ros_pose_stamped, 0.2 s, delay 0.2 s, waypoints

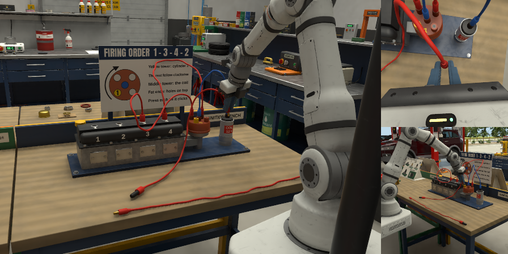R 625 -200 221, 41 -13 -90, -2 -99 13, 15. Base. Camera -302 648 559, 77 -56 -32, -58 -82 4
pose: {position: {x: 0.6250, y: -0.1996, z: 0.2212}, orientation: {x: 0.976, y: 0.002, z: 0.209, w: 0.067}}
gripper: {position: 0.0146}
base: {forward: 0.0000, left: 0.0000, turn_left: 0.000}

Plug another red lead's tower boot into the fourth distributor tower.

pose: {position: {x: 0.6660, y: -0.1831, z: 0.2143}, orientation: {x: 0.965, y: -0.054, z: 0.255, w: 0.039}}
gripper: {position: 0.0004}
base: {forward: 0.0006, left: 0.0000, turn_left: 0.000}
